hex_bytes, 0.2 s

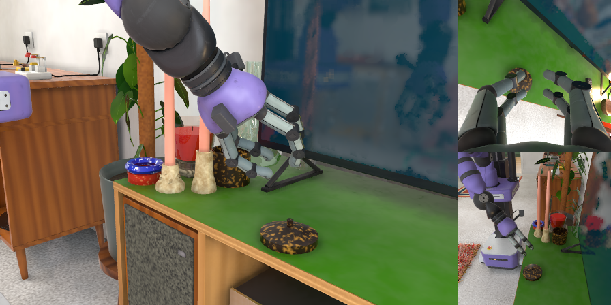R 75 154 552, 62 72 32, 78 -50 -37, 29, tips 18 -23 147, 18 22 147, -18 22 147, -18 -22 147. Camera 290, 1 26 96, 100 -3 0

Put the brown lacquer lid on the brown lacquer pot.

7BC7E489D871886B68C52800800800800800800800800800800800800
